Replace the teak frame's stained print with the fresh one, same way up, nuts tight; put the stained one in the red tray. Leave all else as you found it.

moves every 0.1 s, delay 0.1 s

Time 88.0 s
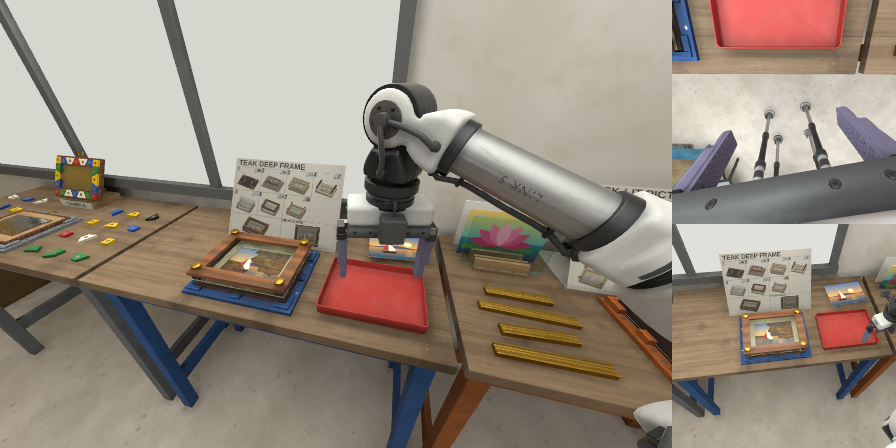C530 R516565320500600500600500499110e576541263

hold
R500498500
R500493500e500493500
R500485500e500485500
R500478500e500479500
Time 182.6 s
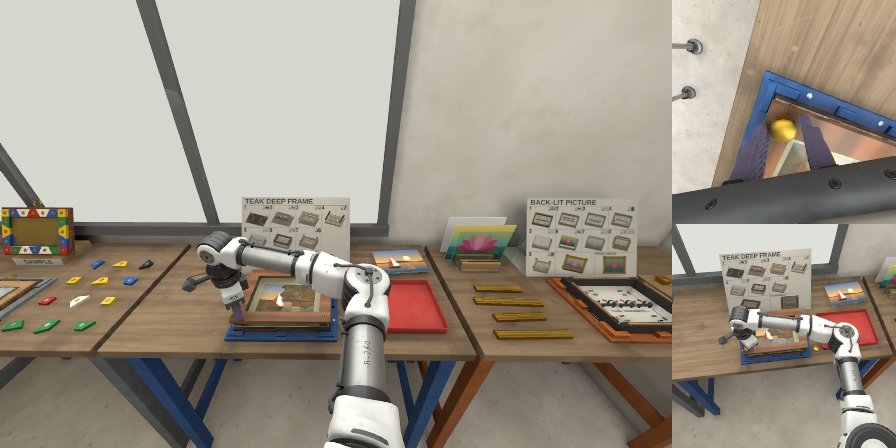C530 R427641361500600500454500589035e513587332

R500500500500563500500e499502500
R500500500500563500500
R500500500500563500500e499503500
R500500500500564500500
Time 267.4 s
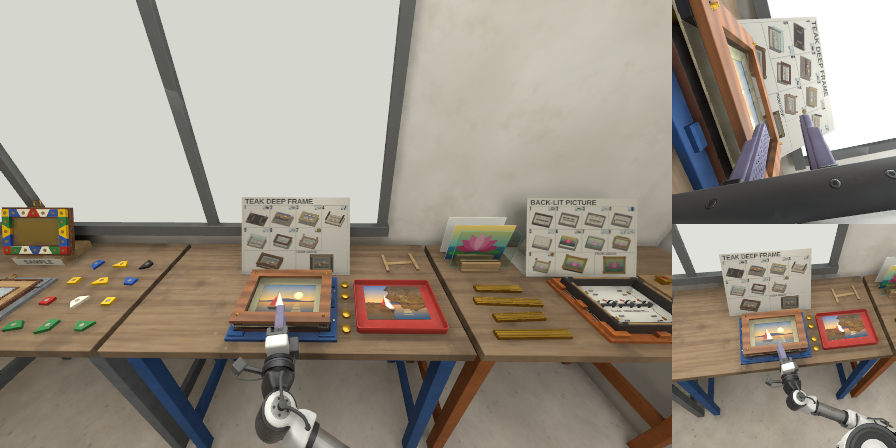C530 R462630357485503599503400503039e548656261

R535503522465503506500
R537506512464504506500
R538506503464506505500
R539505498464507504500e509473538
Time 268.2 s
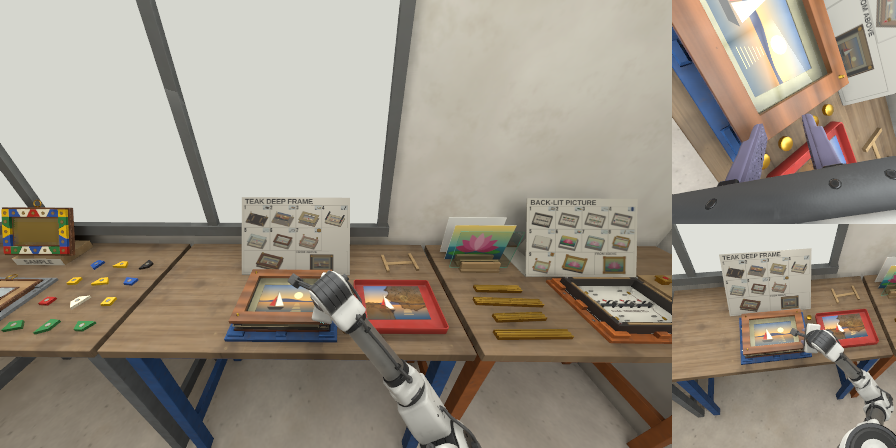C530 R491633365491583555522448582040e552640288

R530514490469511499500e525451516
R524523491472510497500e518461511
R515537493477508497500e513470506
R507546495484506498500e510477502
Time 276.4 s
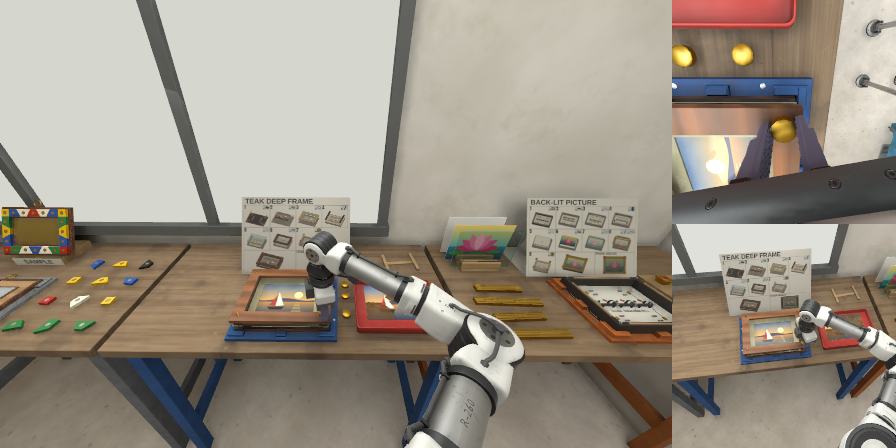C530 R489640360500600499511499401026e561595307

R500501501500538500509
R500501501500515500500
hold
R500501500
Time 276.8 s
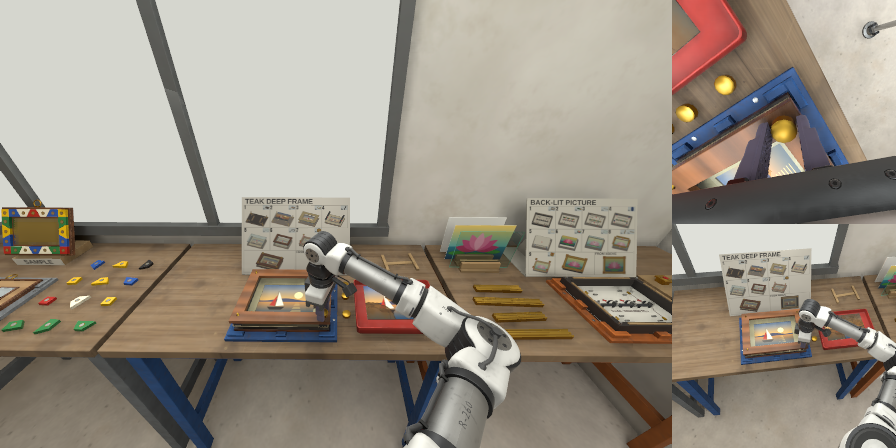C530 R489641361500600499466499406035e560597307

hold
hold
hold
hold
R500500500500477500500e500494501
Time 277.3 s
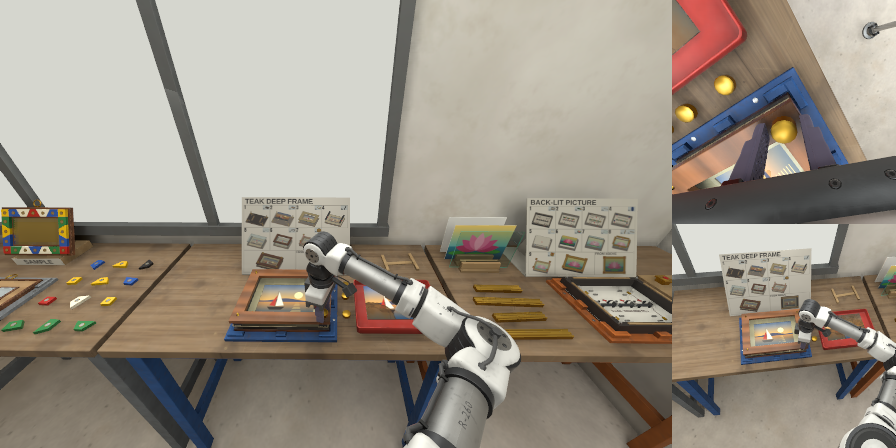C530 R489641360500600499467499406035e560597307

R500499500500453500500
R500499500500441501500e503492499
R500500500500440501500
R500500500500440501500e501494500
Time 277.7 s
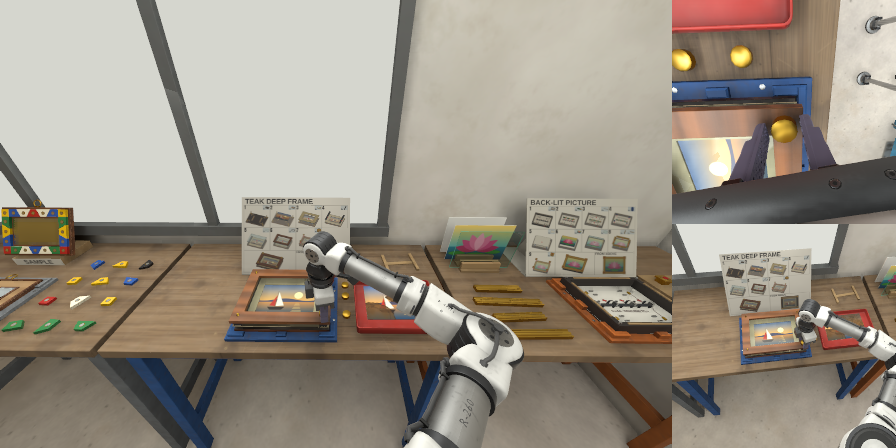C530 R489641360500600499529499404035e561595307

R500500500500440500500
R500500500500440500500e501494500
R500501500500439501500
R500500500500439501500e502495499
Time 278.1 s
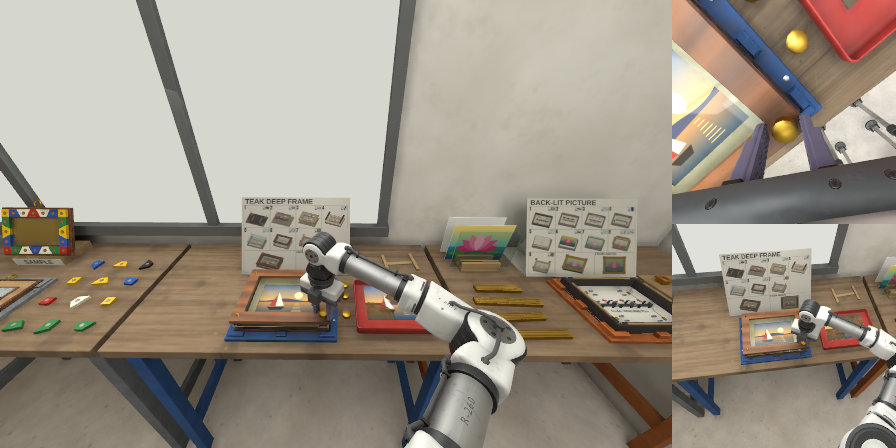C530 R489641360500600499595500469035e561592307

R500500500500440500500
R500500500500440500500e501494500
R500500500500439500500
R501500501500439500500
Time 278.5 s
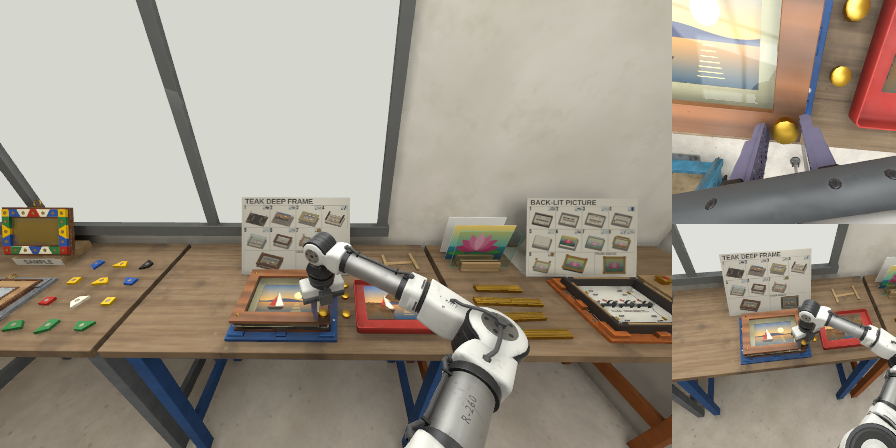C530 R489641360500600499591500542035e561591307

R500500500500440500500e501495500
R500500500500440501500
R500500500500440501500
R500499500500440500500e500497500
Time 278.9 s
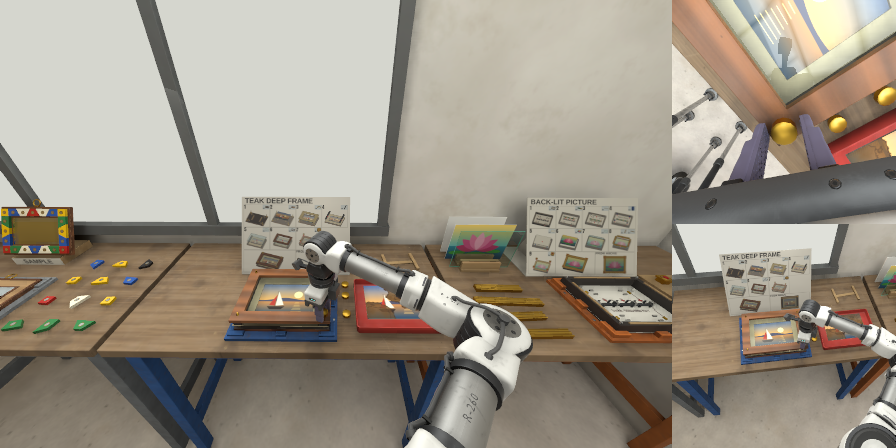C530 R489640360500600500528501596035e562589307

R500500500500439500500
R500500500500439500500e499496501
R500501500500440500500
R500500500500440500500e501494500
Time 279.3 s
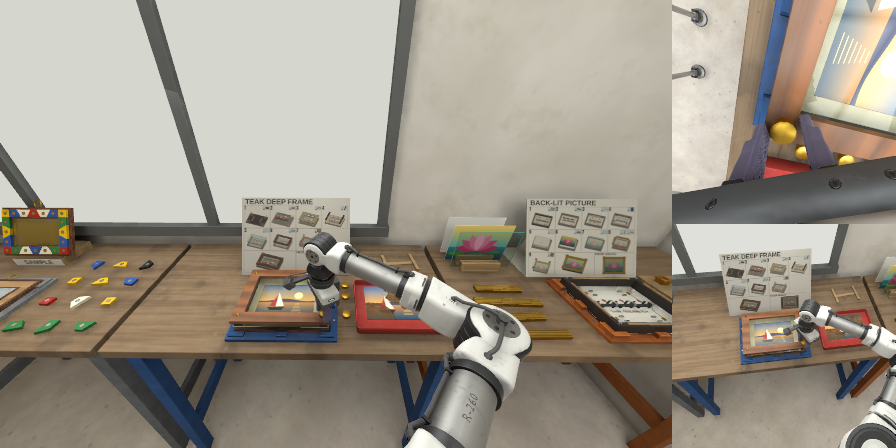C530 R489641360500600499446501584035e561589307

R500500500500443500486
R500499500500463500500
R500499500500485501500
R500500500
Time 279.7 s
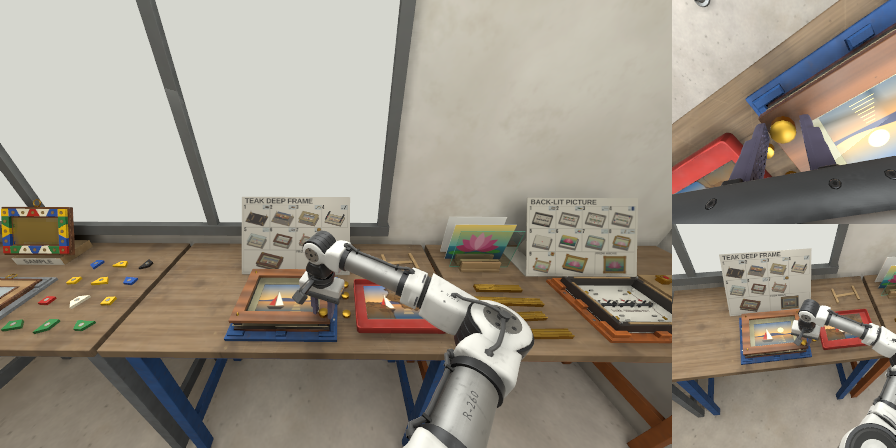C530 R489640360501600499406501534029e561587308

hold
hold
R499501500500504500500
R499501500500524500500
R499501500500546500500e500500500
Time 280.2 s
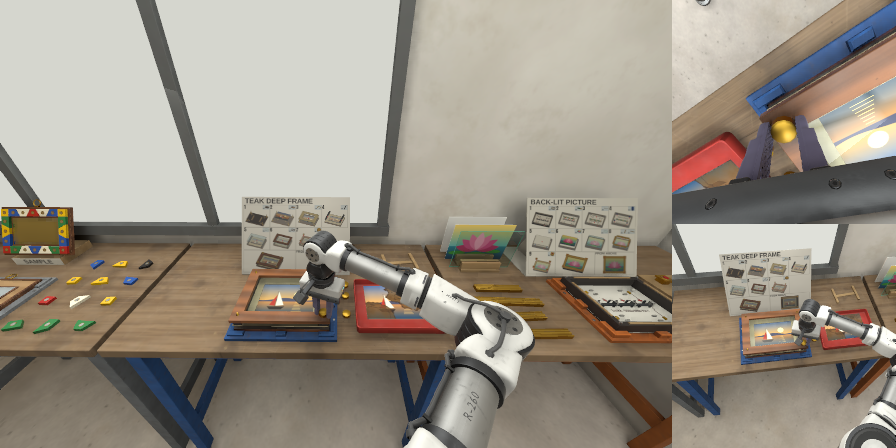C530 R489640360500600499406500535026e562587307

R500501500500558500500
R500501500500561499500
R499501501500561499500e499502501
R499501501500561499500
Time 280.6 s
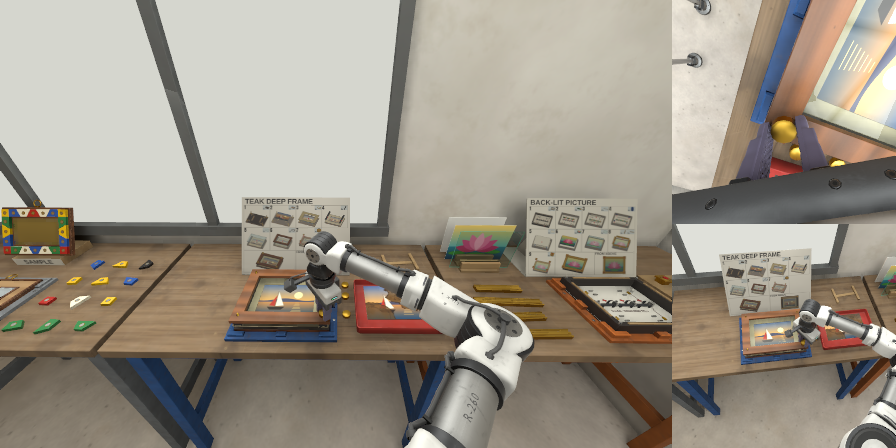C530 R489641360500600500463501593026e562589307

R499501501500561500500e500501500
R499501501500561500500
R499501501500561500500
R499501501500561500500e498504501
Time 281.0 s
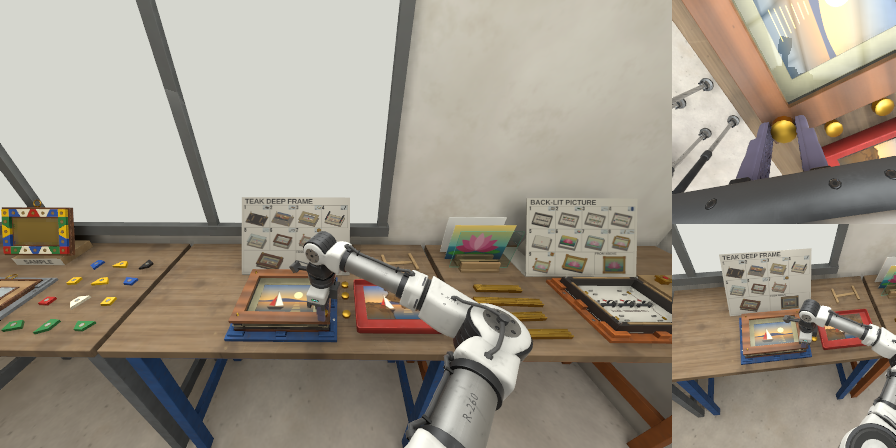C530 R489641360500600499536501593026e561589307

R499501501500561500500
R499501501501561500500e501502499
R499501501501561499500
R499501501500561499500
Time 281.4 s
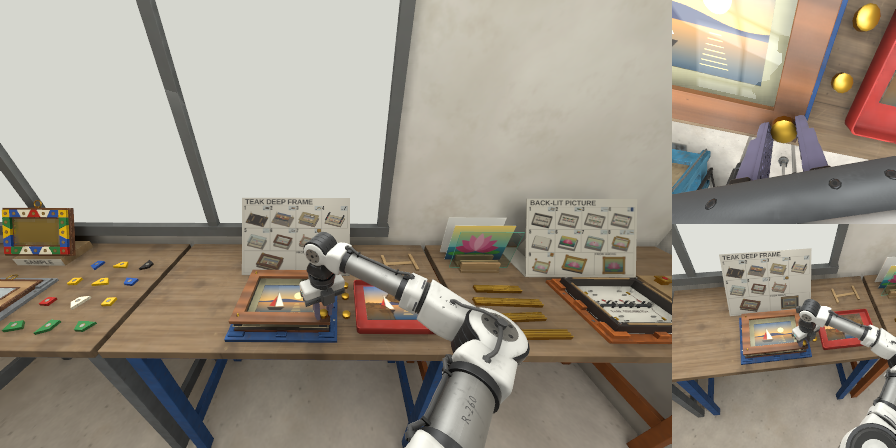C530 R489641360500600499597500523026e561591307

R499501501500561500500e498504501
R500501501500561500500
R500501501501561500500e499503500
R500501501501561499500
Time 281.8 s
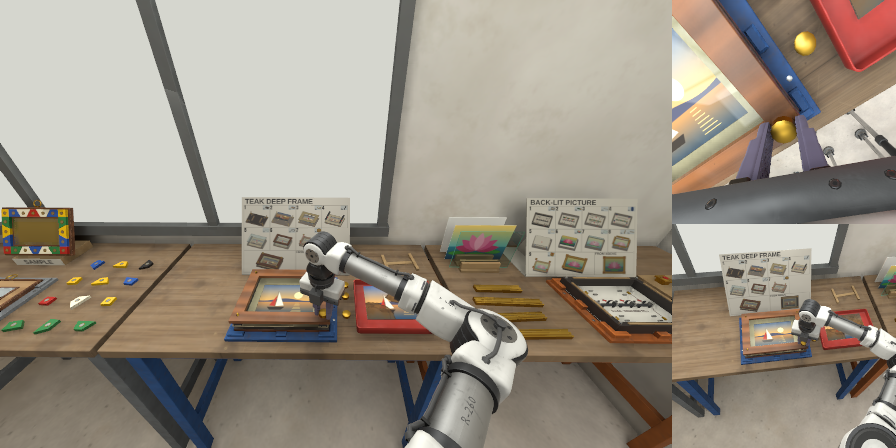C530 R489641360500600499587499451026e561593307

R500501501500561499500e498504501
R500501501500561500500
R500501501500561500500e499505500
R500501501500557499510
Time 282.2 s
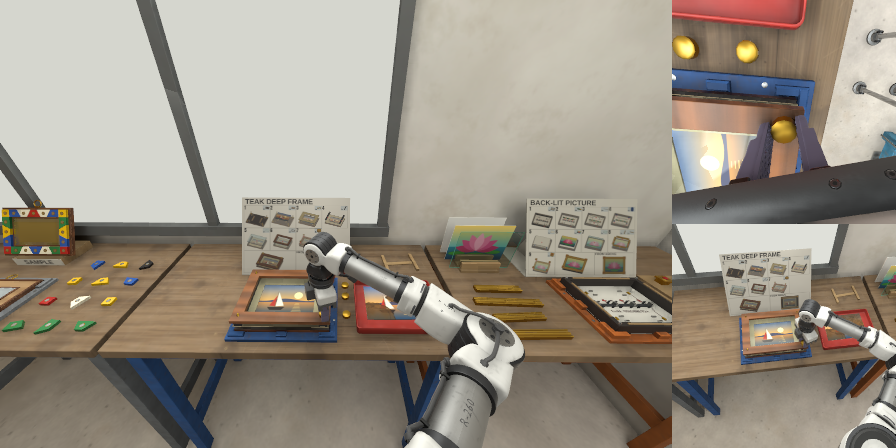C530 R489641360500600499520499402026e561595307

R500500501500536499509
R500500501500514500500
hold
hold
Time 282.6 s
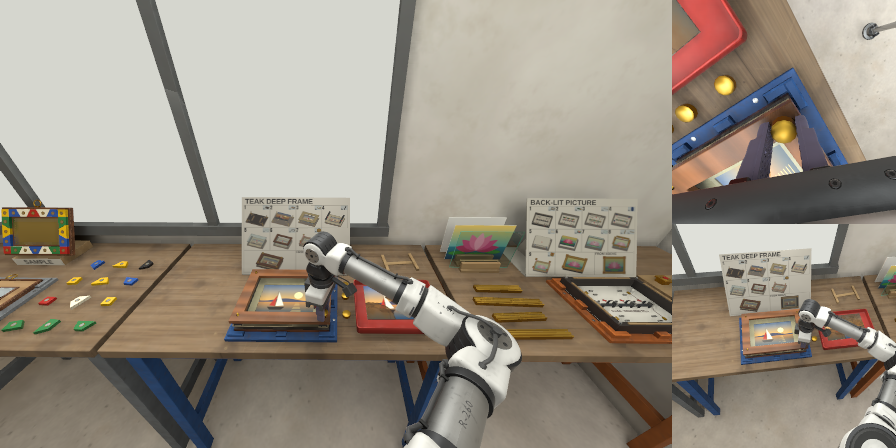C530 R489641360500600499466499406034e560597307

hold
hold
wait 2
R500500500500477500500
R500500500500453500500e500494501
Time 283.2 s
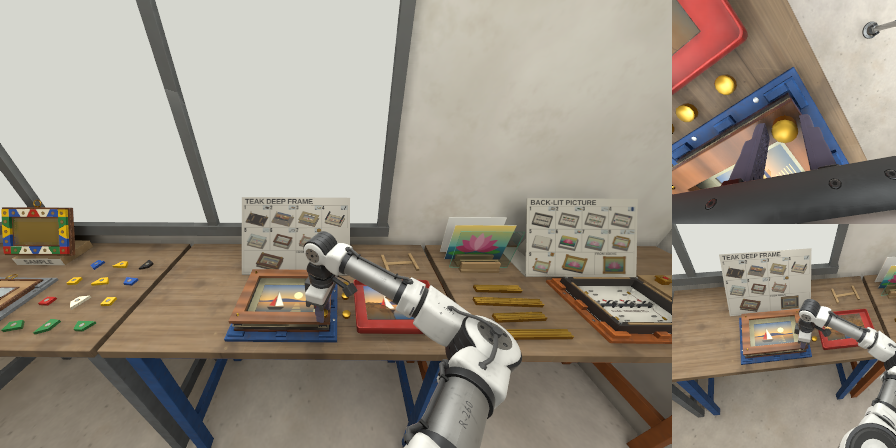C530 R489641361500600499467499406035e560596307

R500501500500441500500
R500500500500440501500e503492499
R500500500500440501500
R500499500500440500500
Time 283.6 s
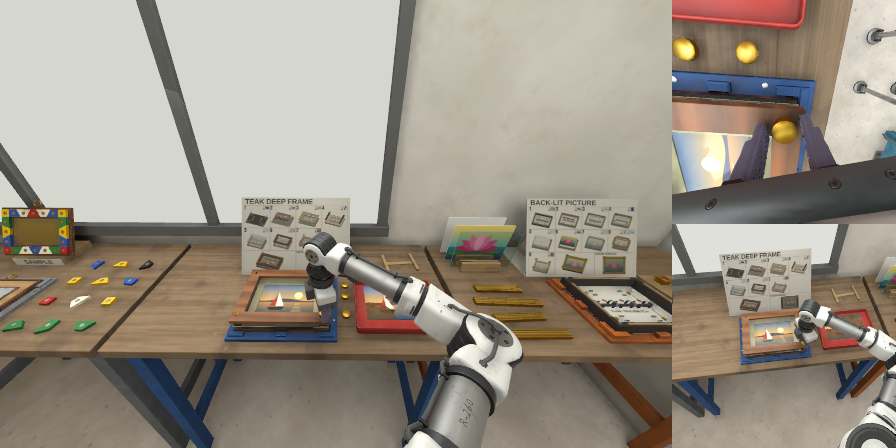C530 R489641361500600499539499408035e561594307

R499500499500439500500e501494500
R500500500500439501500
R500500500500440501500
R500500500500440500500e501494500
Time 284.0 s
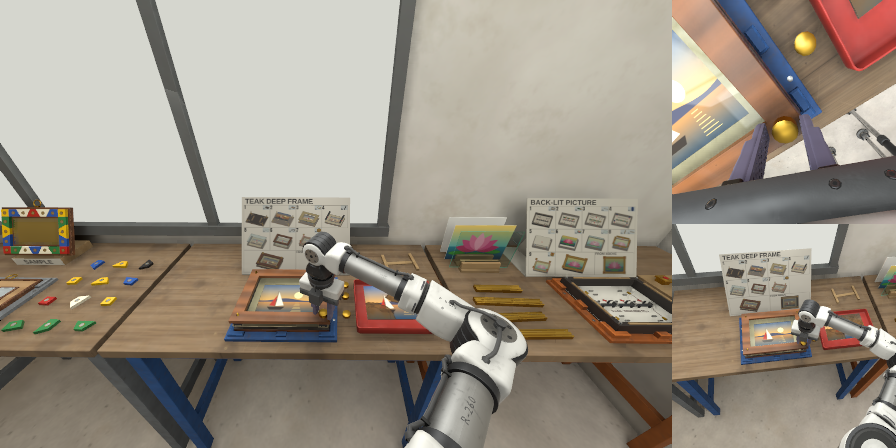C530 R489641360500600500595500469035e561592307

R500500500500439500500
R501500500500439500500
R500500500500440500500e499497501
R500500500500440500500
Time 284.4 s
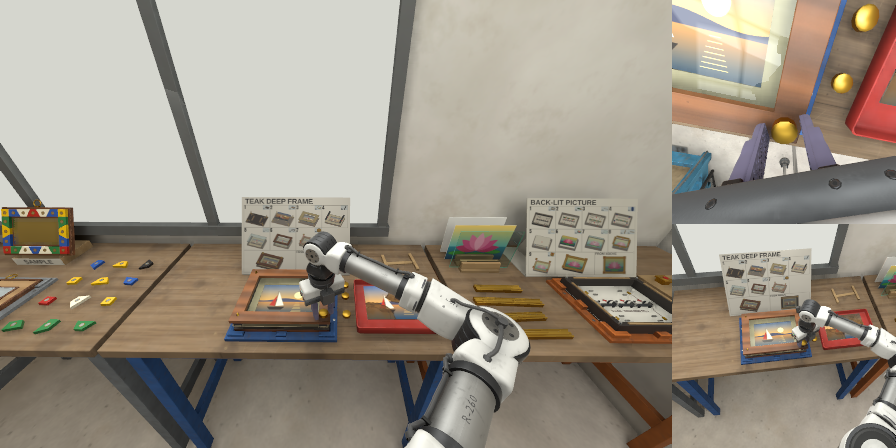C530 R489641360500600500586500552035e561591307

R500500500500440500500e499495501
R500501500499440501500
R500500500500439501500e499495501
R500500500500439500500
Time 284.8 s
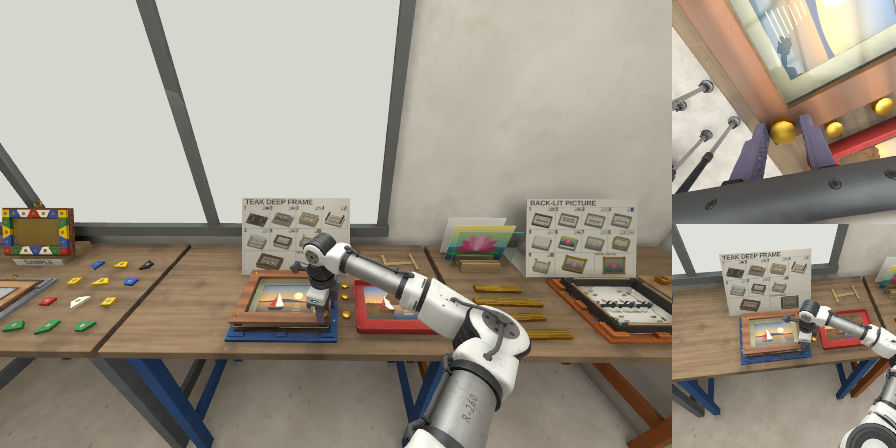C530 R489642361500600499518501598035e561590307

R500500500500440500500
R500500500500440500500e501496500
R500500500500440501500
R501499500500443500486
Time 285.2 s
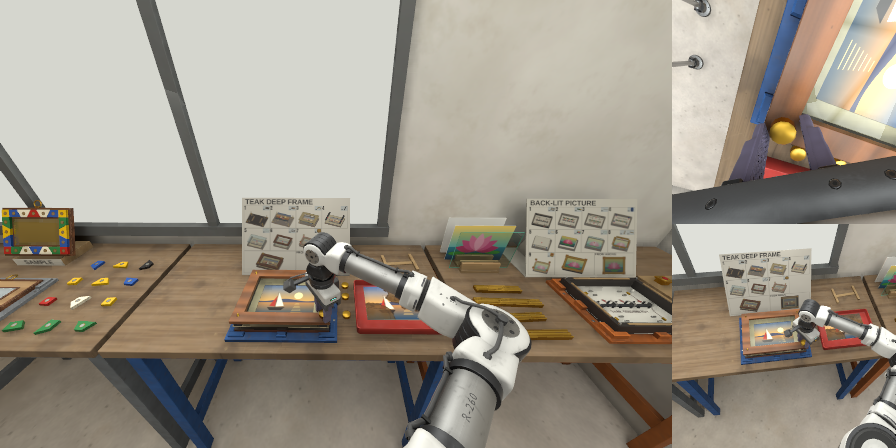C530 R489641360500600499437501578035e561588307

R500499500500463500500e500497500
R500500500500485500500
hold
R500501500
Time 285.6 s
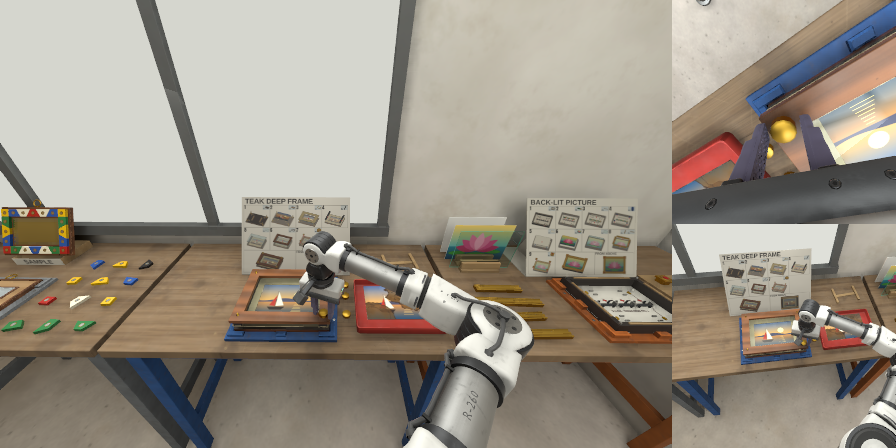C530 R489641360501600499406501534035e561587307

hold
R499501500500504500500
R499501500500524500500
R499501500500546500500e500501500
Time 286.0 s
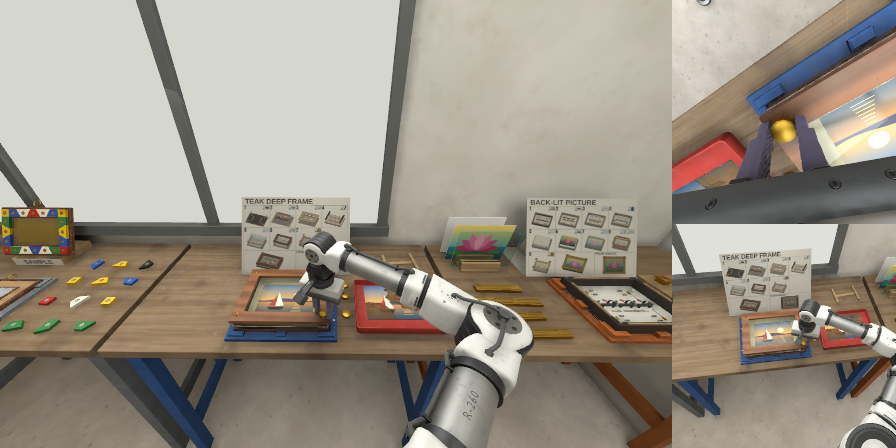C530 R489641360501600499407501536026e561587308

R499501500500558500500
R499501500500561500500
R499501500500561500500e501503499
R499501500500561499500
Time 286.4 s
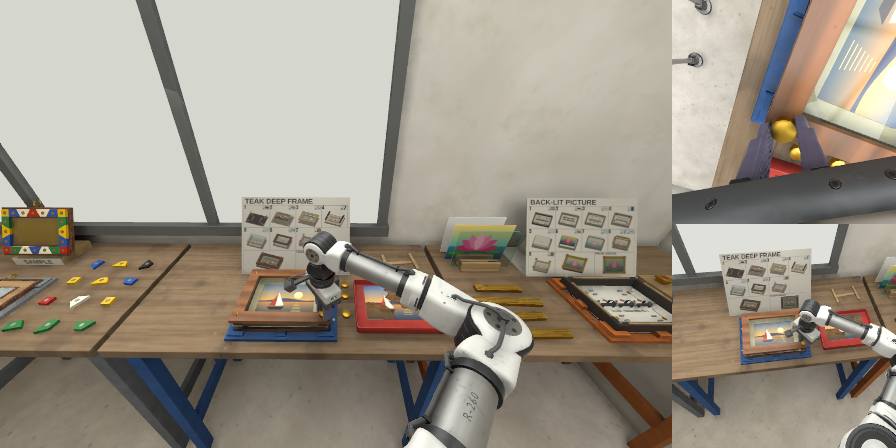C530 R489641360500600499453501588026e561588307

R499501501500561499500
R499501501500561500500e498504501
R499501501501561500500
R499501501501561500500e501502499
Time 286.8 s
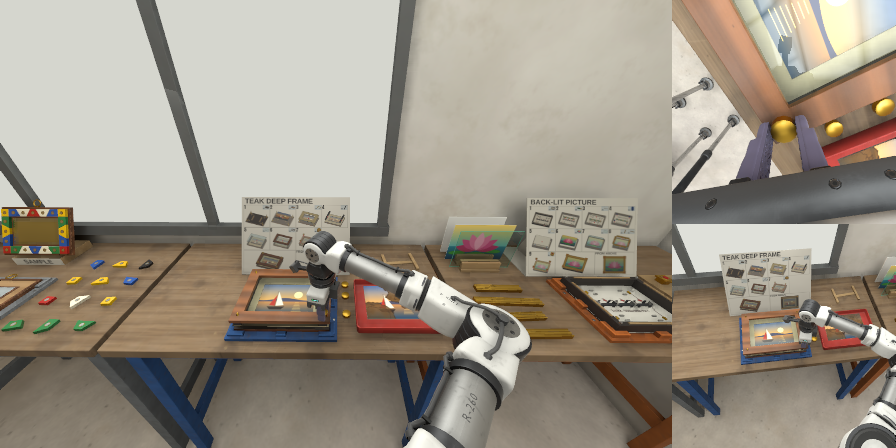C530 R489641360500600499536501593026e561589307

R499501501500561500500
R499501501500561500500
R499501501500561500500e499504500
R499501501501561499500
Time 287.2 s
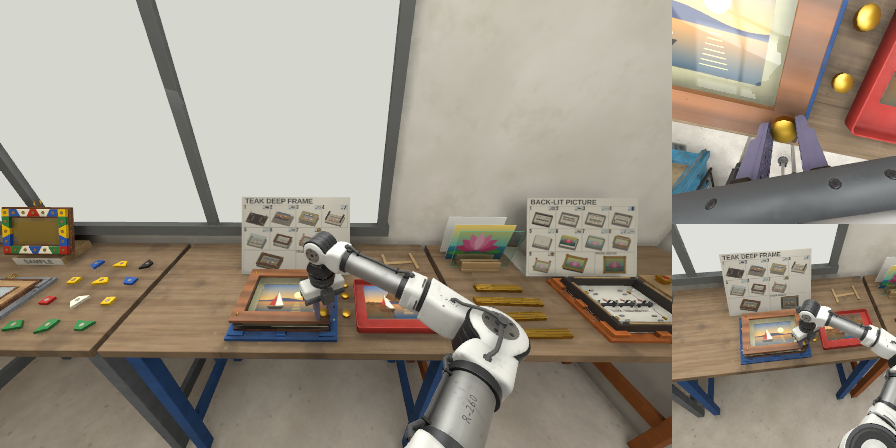C530 R489640360500600499594500534026e561591307

R500501501501561499500e500501500
R500501501500561499500
R500501501500562500500
R500501501500562500500e499504500
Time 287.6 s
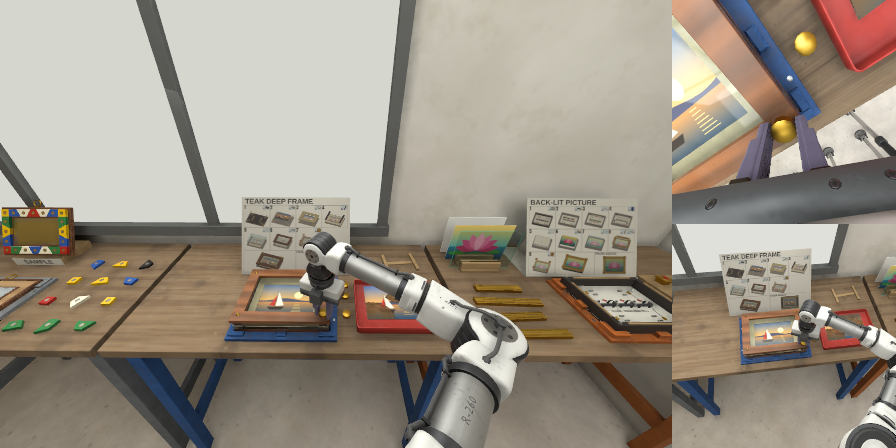C530 R489641360500600499587499451026e561592307

R500501501501561499500
R500501501501561499500
R500501501500561499500e499507500
R500501501500557500510
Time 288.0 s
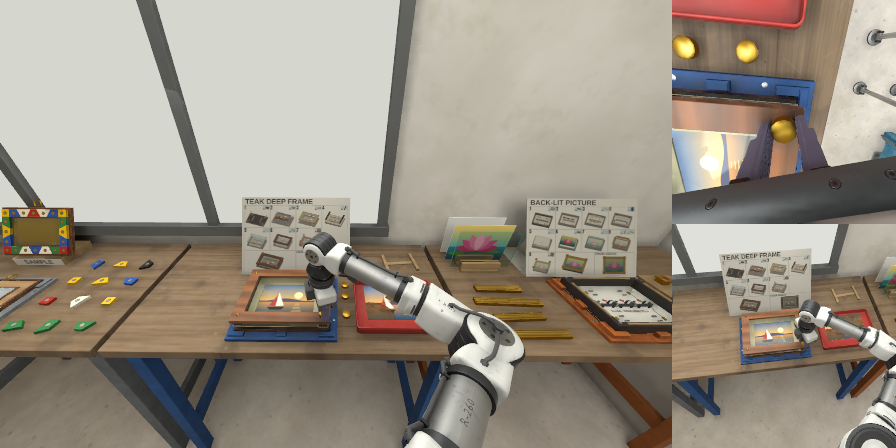C530 R489641360500600499520499402026e561595307

R500500501500536500509
R500500501500514500500
hold
hold
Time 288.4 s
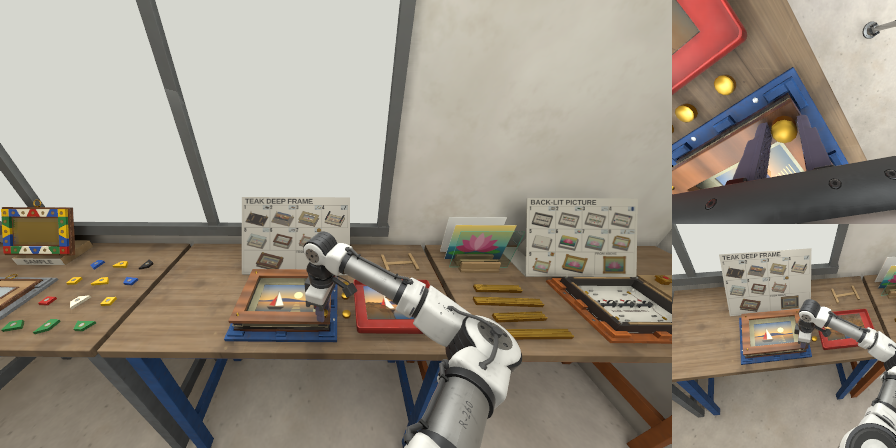C530 R489641361500600499466499406036e560596307

hold
hold
hold
R500500500500476500500e501495500
R500500500500453500500
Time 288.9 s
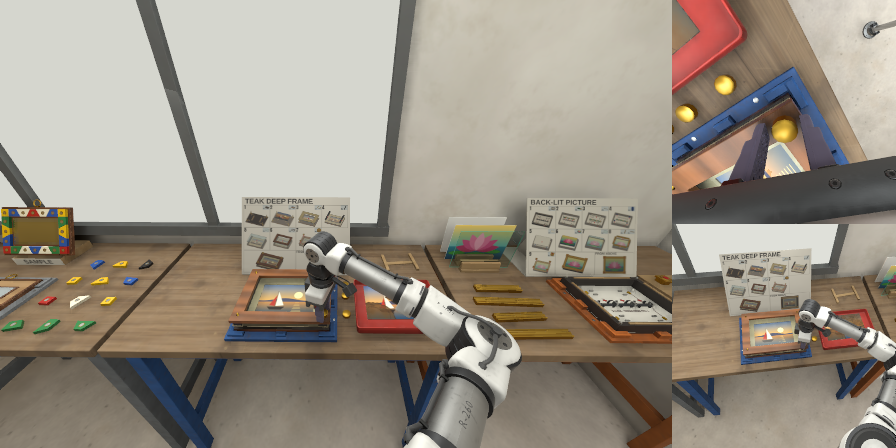C530 R489641361500600499477499403035e560596307

R500500500500441500500e501494500
R500501500500440501500
R500500500500440501500e501493500
R500500499500440501500
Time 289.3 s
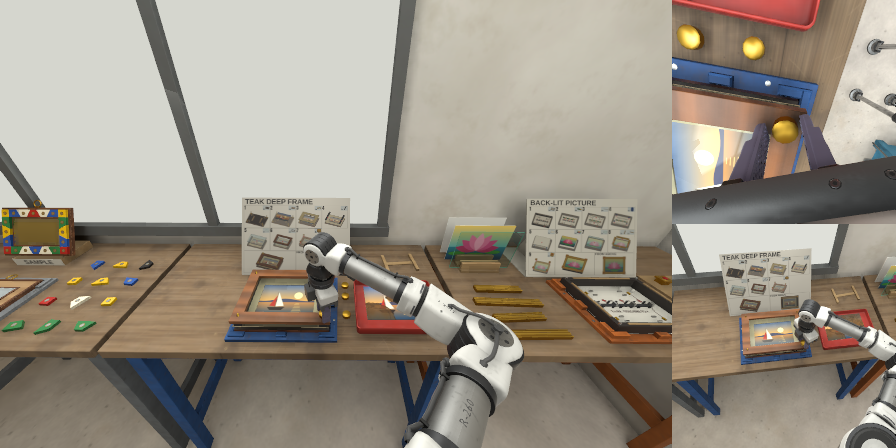C530 R489642361500600499548499413035e561595307

R500500500500440500500e502492500
R500500500500439500500
R500500500500439500500
R500499500500440501500e500496500
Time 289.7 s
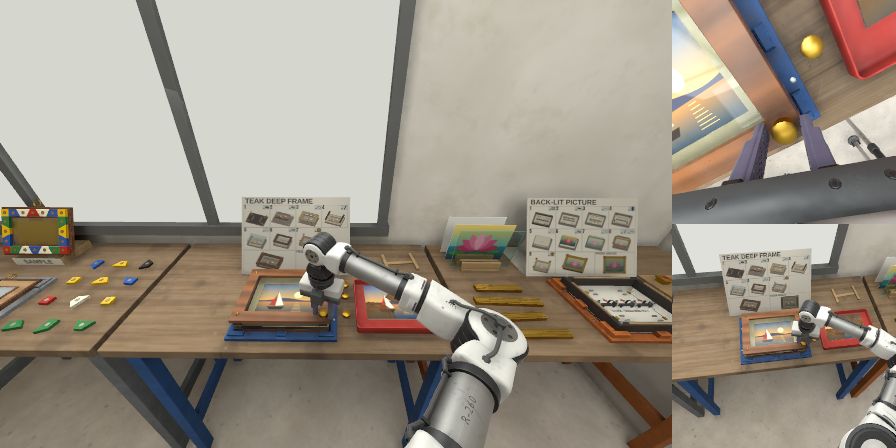C530 R489641360500600500598500479035e561592307

R500500500500440500500
R500500500500440500500e501493500
R500501500500439500500
R500500500500439500500
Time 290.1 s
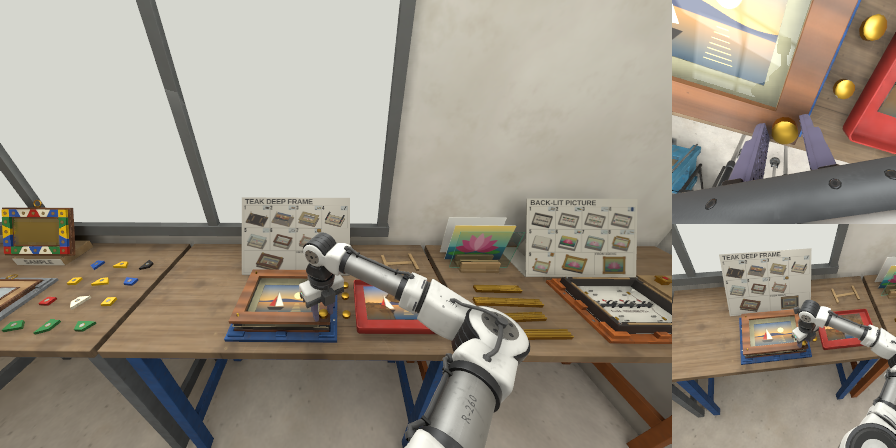C530 R489641360500600500580500560035e561591307

R500500500500440500500e499497501
R500500500499440500500
R500500500499440500500e501494500
R500500500500439501500
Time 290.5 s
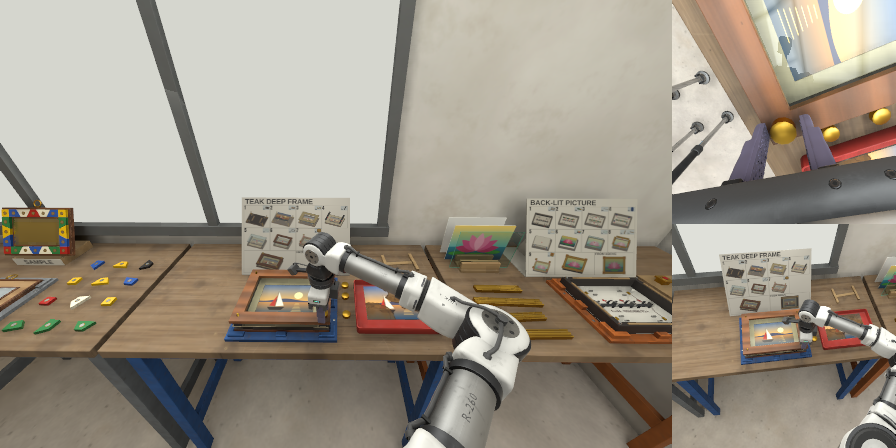C530 R489641360501600499507501600035e561589308

R500500500500439501500
R500500500500440501500e500497500
R500500500500440500500
R501499500500443500482
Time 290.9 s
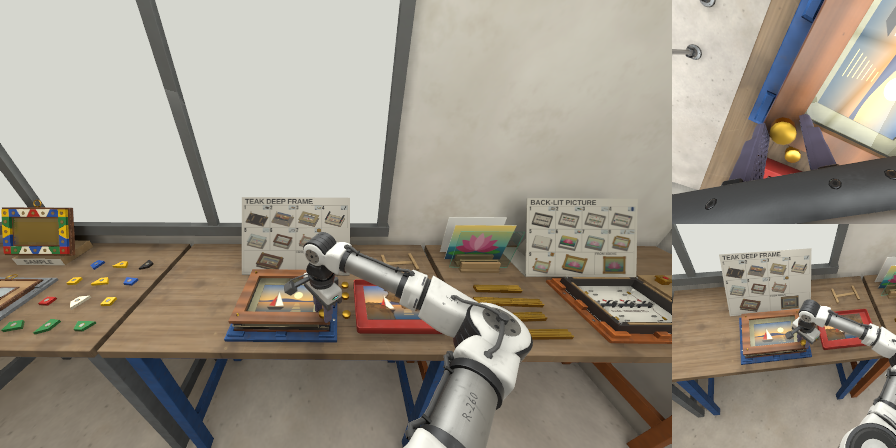C530 R489641360500600499429501571035e561589307

R500500500500463500500
hold
R500500500500498500500
hold
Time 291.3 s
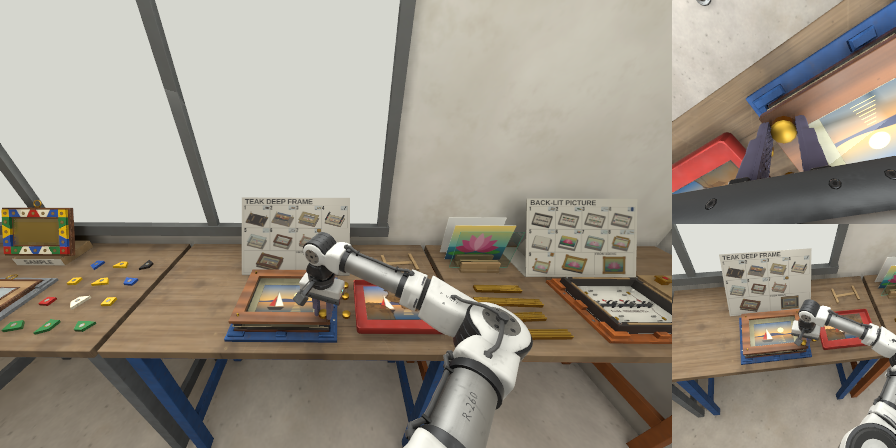C530 R489641360501600499406501534026e561588307

hold
R499500500500504501500e500498500
R499500500500524500500e500499500
R499500500500546500500
R499500500501558500500e501502499
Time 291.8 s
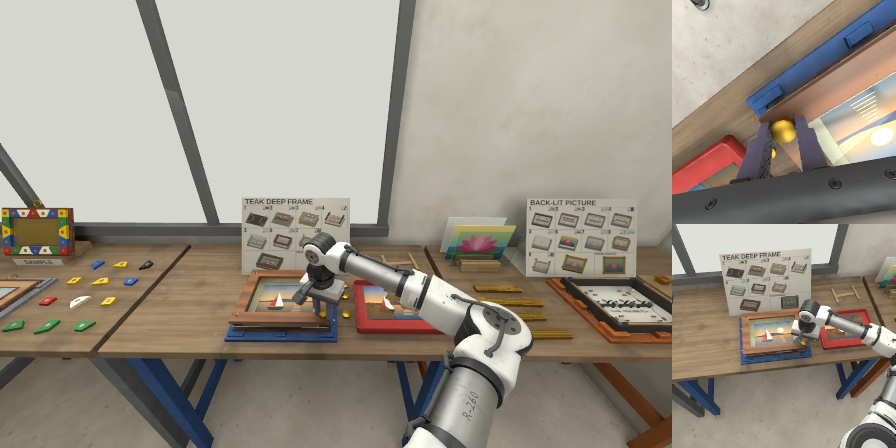C530 R489642360500600499415501553026e561589307

R499500500501561500500
R499500500500562500500e500501500
R499500501500562500500
R499500501500561500500e500501500
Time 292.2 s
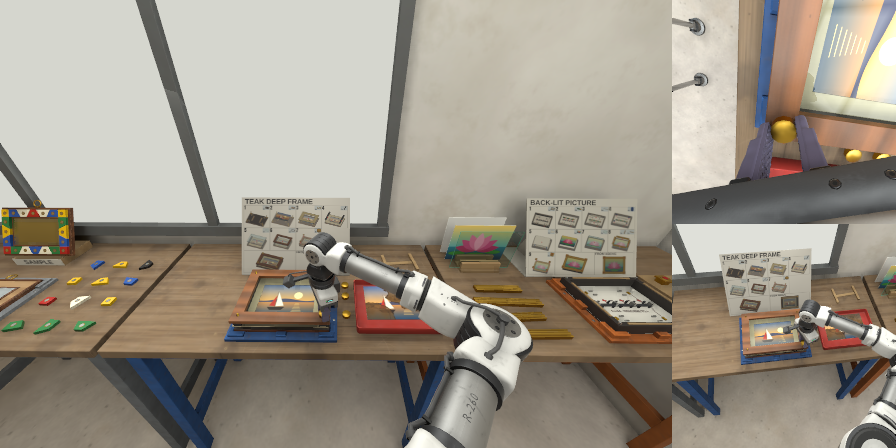C530 R489641360500600499474501597026e561589307

R499500501500561500500
R499500501500562499500
R499500501500562499500e500503500
R499500501500562500500
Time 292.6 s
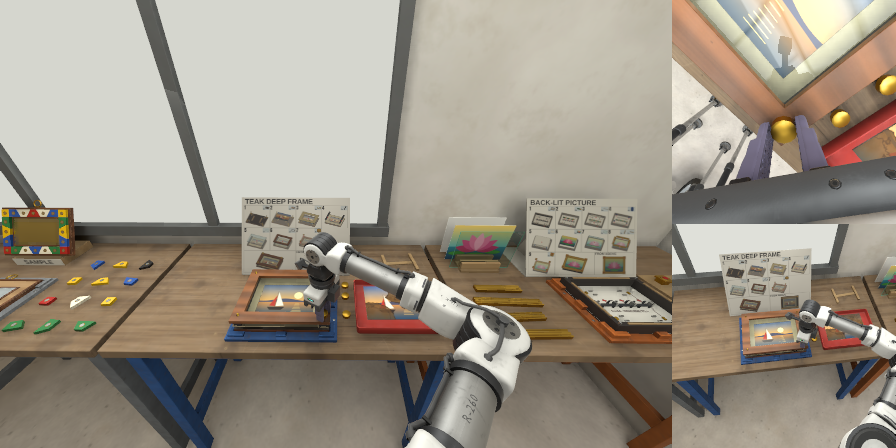C530 R489641360500600499557501582026e561590307

R499500501501561500500e501503499
R499500501501561499500
R499500501501562499500e500502500
R499500501500562499500
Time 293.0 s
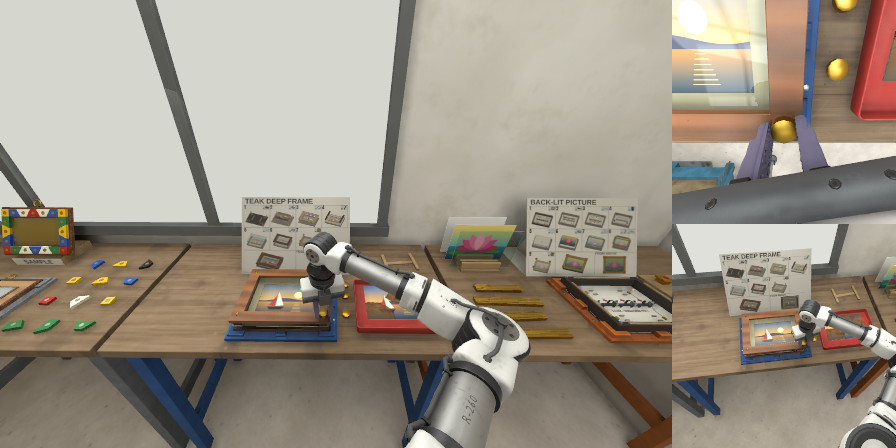C530 R489641360500600499599500511026e561591307

R500500501500562499500
R500500501500561499500e499505500
R500500501501561499500
R500500501500562499500e498503501
